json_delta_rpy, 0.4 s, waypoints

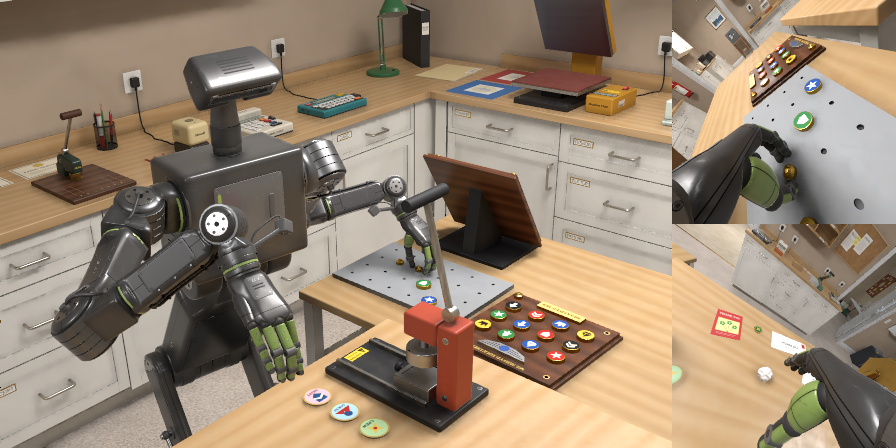R 504 -205 1114, 0 0 -100, 100 0 0, 96, tips 15 -12 123, 21 106 124, 4 106 125, -13 107 122, -28 104 102. L -1 558 827, 0 0 -100, -99 -16 0, 34, tips 15 -22 124, 24 -72 125, 7 -71 125, -10 -40 66, -21 -39 59. Base. Camera 1467 -764 1822, -75 53 -40, 59 80 -4

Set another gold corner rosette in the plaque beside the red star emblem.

{"right": {"position": {"x": 0.1, "y": 1.0, "z": 0.2}, "thumb": {"thumb_x": 0.0, "thumb_y": 0.1, "thumb_z": 0.0}}, "left": {"position": {"x": -0.4, "y": -1.3, "z": -3.4}, "rotation": {"roll": -0.3, "pitch": 0.6, "yaw": -0.1}, "grip": 0.25, "thumb": {"thumb_x": 0.0, "thumb_y": -4.0, "thumb_z": 0.0}, "index": {"index_x": -0.5, "index_y": 6.7, "index_z": 0.0}, "middle": {"middle_x": -0.5, "middle_y": 7.1, "middle_z": 0.0}, "ring": {"ring_x": 0.0, "ring_y": 0.1, "ring_z": 0.0}, "little": {"little_x": 0.5, "little_y": 0.1, "little_z": -0.7}}, "base": {"forward": 0.5, "left": 0.3, "turn_left": 0.0}}
